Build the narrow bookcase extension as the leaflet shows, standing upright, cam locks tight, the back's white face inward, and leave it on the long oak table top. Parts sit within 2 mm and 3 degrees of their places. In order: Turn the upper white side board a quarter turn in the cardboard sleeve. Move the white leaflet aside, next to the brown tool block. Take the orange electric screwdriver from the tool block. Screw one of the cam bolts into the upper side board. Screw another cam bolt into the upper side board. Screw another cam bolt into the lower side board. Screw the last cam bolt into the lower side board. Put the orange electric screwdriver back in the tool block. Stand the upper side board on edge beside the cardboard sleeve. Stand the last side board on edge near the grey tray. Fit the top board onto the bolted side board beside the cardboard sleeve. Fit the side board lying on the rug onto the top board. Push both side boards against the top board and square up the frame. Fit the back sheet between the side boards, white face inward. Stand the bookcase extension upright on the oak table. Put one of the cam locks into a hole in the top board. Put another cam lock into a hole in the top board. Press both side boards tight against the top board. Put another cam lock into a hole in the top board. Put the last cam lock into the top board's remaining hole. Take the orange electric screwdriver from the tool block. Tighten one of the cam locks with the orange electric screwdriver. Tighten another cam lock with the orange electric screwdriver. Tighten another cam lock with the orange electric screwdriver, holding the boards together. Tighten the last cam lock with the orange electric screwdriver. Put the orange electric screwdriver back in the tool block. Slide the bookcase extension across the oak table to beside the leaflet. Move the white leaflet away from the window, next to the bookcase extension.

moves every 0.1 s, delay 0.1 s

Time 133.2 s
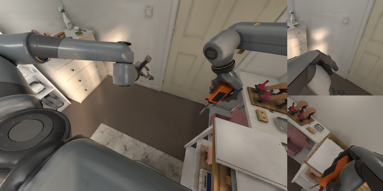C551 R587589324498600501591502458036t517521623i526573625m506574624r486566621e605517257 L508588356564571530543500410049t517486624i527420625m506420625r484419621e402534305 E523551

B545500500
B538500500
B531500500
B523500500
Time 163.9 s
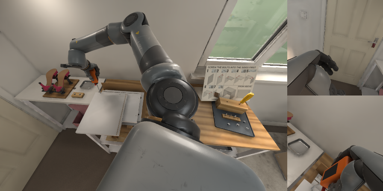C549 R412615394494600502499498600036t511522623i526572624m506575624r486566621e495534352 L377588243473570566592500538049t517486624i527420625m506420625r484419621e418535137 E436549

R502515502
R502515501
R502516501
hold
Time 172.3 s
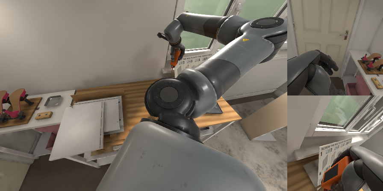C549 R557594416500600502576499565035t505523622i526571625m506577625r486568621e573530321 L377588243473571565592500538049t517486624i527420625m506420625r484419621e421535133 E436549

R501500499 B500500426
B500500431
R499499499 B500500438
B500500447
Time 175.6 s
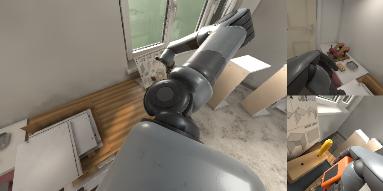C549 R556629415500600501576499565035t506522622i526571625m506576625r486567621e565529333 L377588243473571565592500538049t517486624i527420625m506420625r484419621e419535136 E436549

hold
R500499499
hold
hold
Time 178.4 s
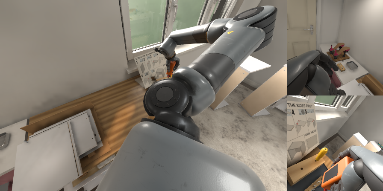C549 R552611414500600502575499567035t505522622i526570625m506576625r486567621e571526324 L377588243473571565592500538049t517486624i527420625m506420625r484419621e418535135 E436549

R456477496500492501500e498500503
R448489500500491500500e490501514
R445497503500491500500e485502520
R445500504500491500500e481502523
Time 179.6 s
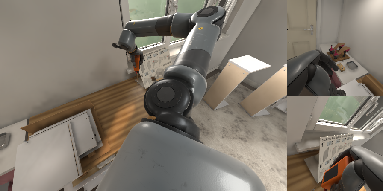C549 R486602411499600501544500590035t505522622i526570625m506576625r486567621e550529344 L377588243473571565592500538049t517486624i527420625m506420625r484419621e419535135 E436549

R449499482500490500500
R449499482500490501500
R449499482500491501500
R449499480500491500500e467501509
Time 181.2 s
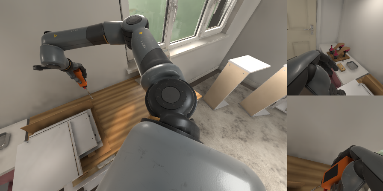C549 R402602368498600500486499599035t505522622i526570625m506576625r486567621e494535351 L377588243473571565592500538049t517486624i527420625m506420625r484419621e419535136 E436549

R464502461500490500500
R466503458500490501500
R467502457501490501500
R468502456501490500500
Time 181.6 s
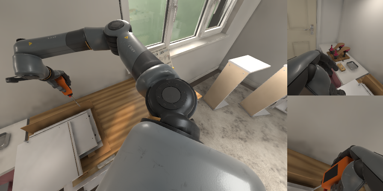C549 R386603351498600500471500596035t505522622i526570625m506576625r486567621e480538345 L377588243473571565592500538049t517486624i527420625m506420625r484419621e419535136 E436549

R469502456500490500500
R470503456500490500500
R470504457500490501500
R473505462500492501500
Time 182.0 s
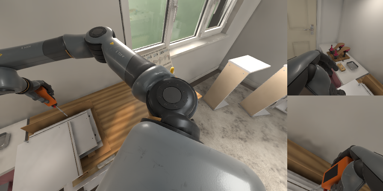C549 R371604332499600500457499590035t505522622i526570625m506576625r486567621e467540336 L377588243473571565592500538049t517486624i527420625m506420625r484419621e419535136 E436549

R479507470500494500500
R488511483500496500500
R496514494
R500510500
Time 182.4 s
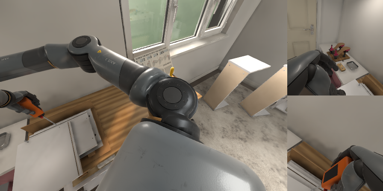C549 R362608319499600500448499585035t506522622i526570625m506576625r486567621e459543327 L377588243473571565592500538049t517486624i527420625m506420625r484419621e419535136 E436549

hold
hold
hold
hold
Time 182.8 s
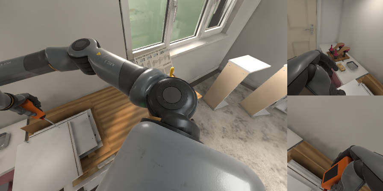C549 R362610318498600500448499585035t506522622i526570625m506576625r486567621e458544326 L377588243473571565592500538049t517486624i527420625m506420625r484419621e419535136 E436549

hold
R502499500
hold
hold
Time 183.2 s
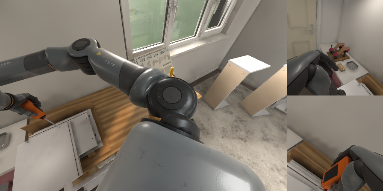C549 R362610319498600500448499585035t506522622i526570625m506576625r486567621e458544327 L377588243473571565592500538049t517486624i527420625m506420625r484419621e419535136 E436549

hold
R501503500
R501506501
R500507501
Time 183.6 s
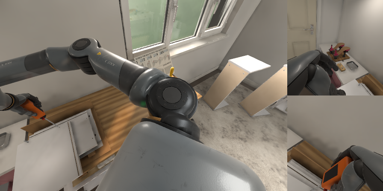C549 R362611319498600500448499585035t506522622i526570625m506576625r486567621e458544327 L377588243473571566592500538049t517486624i527420625m506420625r484419621e419535136 E436549

R500505500
R500504500
R501504499
hold
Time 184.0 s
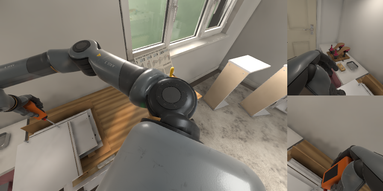C549 R362614319498600500448499585035t506522622i526570625m506576625r486567621e458545327 L377588243473571565592500538049t517486624i527420625m506420625r484419621e419535136 E436549

R500500500
hold
hold
hold
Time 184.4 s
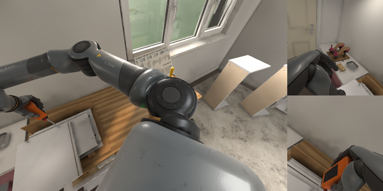C549 R362614319498600500448499585035t506522622i526570625m506576625r486567621e458546327 L377588243473571565592500538049t517486624i527420625m506420625r484419621e419535136 E436549

R501500500
hold
hold
R500500500
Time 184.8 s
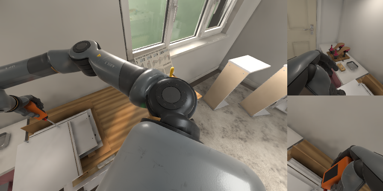C549 R362614319498600500448499585035t506522622i526570625m506576625r486567621e458546327 L377588243473571565592500538049t517486624i527420625m506420625r484419621e419535136 E436549

hold
hold
R501502499m500486495r500500501
R501503499
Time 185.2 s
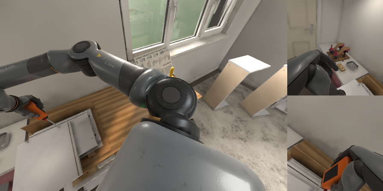C549 R362614319498600500448499585035t506522622i526570625m506576625r486567621e458546327 L377588243473571565592500538049t517486624i527420625m506420625r484419621e419535136 E436549

R500504500
R500504500
hold
hold
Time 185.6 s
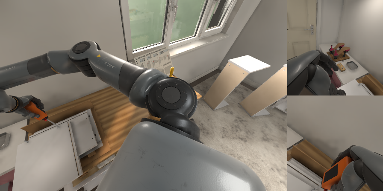C549 R362615319498600500448499585035t505522622i526570625m506576624r486567622e458546327 L377588243473571566592500538049t517486624i527420625m506420625r484419621e418535136 E436549

hold
hold
hold
hold
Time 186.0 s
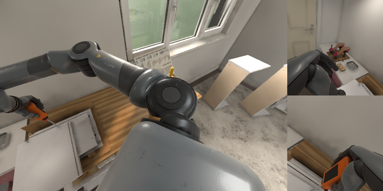C549 R362615319498600500448499585035t505522622i526570625m506576624r486568622e458546327 L377588243473571566592500538049t517486624i527420625m506420625r484419621e418535136 E436549

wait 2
R501505501
R501508501
R500510501
R500512501
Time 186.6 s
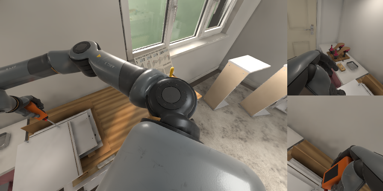C549 R362615319498600500448499585035t504522622i526570625m506576624r486568622e458546327 L377588243473571566592500538049t517486624i527420625m506420625r484419621e418535136 E436549

R501513501t512532491r500499499
R501514501
R500515502
Rt515534490m500487498
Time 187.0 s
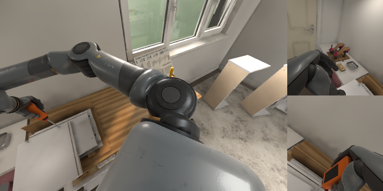C549 R361615319497600500448498585034t504522622i526570625m506576624r486568622e457547327 L377588243473571566592500538049t517486624i527420625m506420625r484419621e418535136 E436549

R501515502
R501515502
R501516502
hold
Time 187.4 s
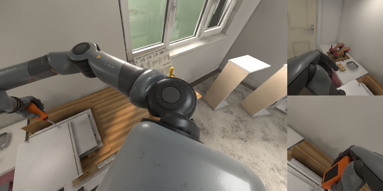C549 R361615319497600500447498585035t505522622i526570625m506577624r486567621e457547327 L377588243473571566592500538049t517486624i527420625m506420625r484419621e418535136 E436549

hold
R500515502
R500515502
R501516502
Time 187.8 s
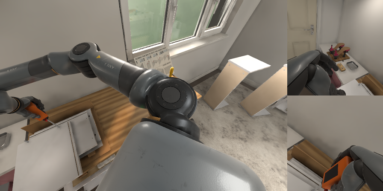C549 R361616319497600500447498585035t505522622i526570625m506577624r486567621e457547327 L377588243473571566592500538049t517486624i527420625m506420625r484419621e418535136 E436549

hold
hold
R500516502
hold
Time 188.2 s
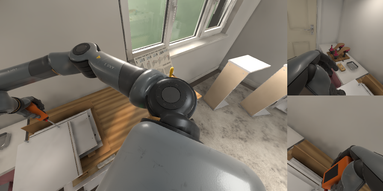C549 R361616319497600500447498585035t505522622i526570625m506577624r486567621e457547327 L377588243473571566592500538049t517486624i527420625m506420625r484419621e418535136 E436549

hold
R501516502
R501516502
hold
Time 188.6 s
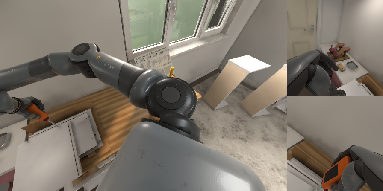C549 R361617319497600500447498585035t505522622i526570625m506577624r486567621e457547327 L377588243473571566592500538049t517486624i527420625m506420625r484419621e418535136 E436549

R501516502
hold
R501516502
R501517502
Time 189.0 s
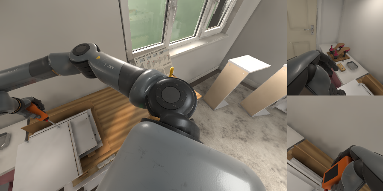C549 R361617319497600500447498585035t505522622i526570625m506577625r486567621e457548327 L377588243473571566592500538049t517486624i527420625m506420625r484419621e418535136 E436549

hold
hold
hold
R501509502
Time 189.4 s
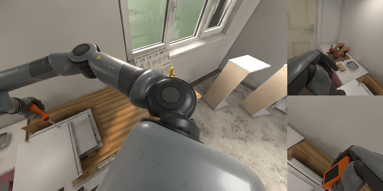C549 R361617319497600501447498584034t503523622i526570624m506577625r486568621e456548327 L377588243473570566592500538049t517486624i527420625m506420625r484419621e418535136 E436549

R501501502
R500492501
R500483501t513534489
R501480500
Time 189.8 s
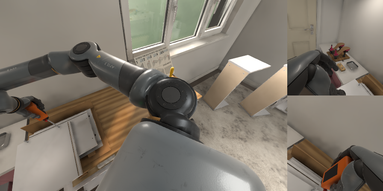C549 R362615319499600500447499585035t509522623i526571625m506576625r486567621e458546326 L377588243473571565592500538049t517486624i527420625m506420625r484419621e419535136 E436549

R502483499t506535488i498478493m500489497
R501492499
R500498500
Rt507534488
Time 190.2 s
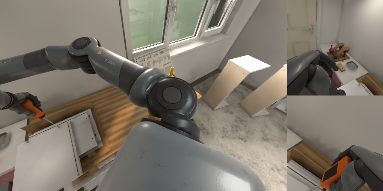C549 R362609319498600500448499585035t508522623i526571625m506576625r486567621e458543327 L377588243473571566592500538049t517486624i527420625m506420625r484419621e418535136 E436549

hold
R502500501t506534488
R507499507500501500500
R513499515500503501500
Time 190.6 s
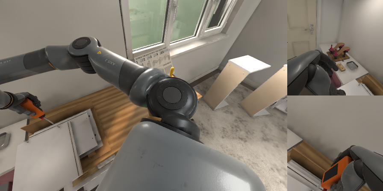C549 R362609319498600500448499585035t506522622i526571625m506576625r486567621e459543327 L377588243473571565592500538049t517486624i527420625m506420625r484419621e419535136 E436549

R520499526500506501500t508532489m500486496r500498499
R525499534500507501500
R530498539500508501500
R533498541500509501500
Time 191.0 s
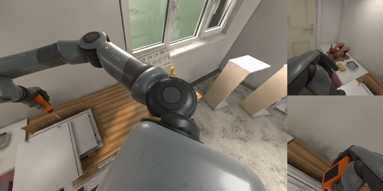C549 R370609329497600500454498589035t504522621i526570625m506577625r486568621e466541335 L377588243473571566593500538049t517486624i527420625m506420625r484419621e419535136 E436549

R533498542500509500500
R533498542500509500500
R534498542500509501500
R535499541501510501500
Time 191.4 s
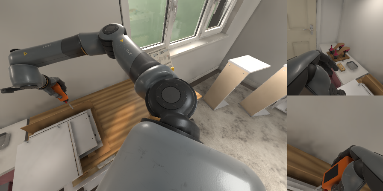C549 R384608348495600501467498594035t504522621i526570625m506577625r486568621e479539345 L377588243473571566593500538049t517486624i527420625m506420625r484419621e419535136 E436549

R536499539501510500500
R538498538500509500500
R540499536500509500500
R541500534500509500500
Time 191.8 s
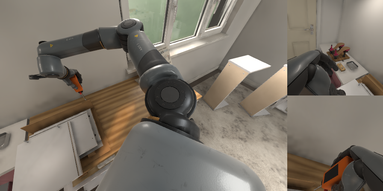C549 R400607365494600502481497598035t504522621i526570625m506577625r486568621e493537351 L377588243473571566592500538049t517486624i527420625m506420625r484419621e419535136 E436549

R542500533500509500500t508532490
R543499532500509500500
R544500531500509499500
R544500531500509499500
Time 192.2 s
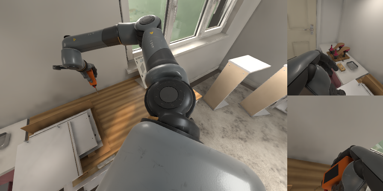C549 R419607380494600503494497600034t503522621i526570625m506577625r486568621e509535354 L377588243473571566593500538049t517486624i527420625m506420625r484419621e419535136 E436549

R544500530500510500500
R545500528500510500500
R546500526500509500500
R548500524500509499500
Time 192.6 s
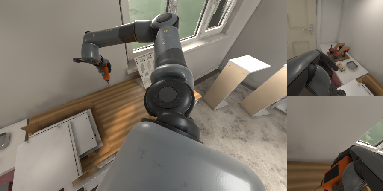C549 R438607393494600503509497600034t503522621i526570625m506577625r486568621e523534354 L377588243473571566592500538049t517486624i527420625m506420625r484419621e419535136 E436549

R549500522500509499500
R549500520500509499500
R550500518500509500500
R551500517500509500500
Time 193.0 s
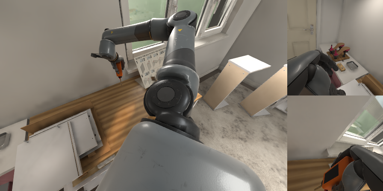C549 R459607403496600504522497597034t503522621i526570625m506577625r486568621e537532351 L377588243473571566592500538049t517486624i527420625m506420625r484419621e419535136 E436549

R551500516500509500500
R552500516500509499500
R552500514500509499500
R553499513500509500500e526496483
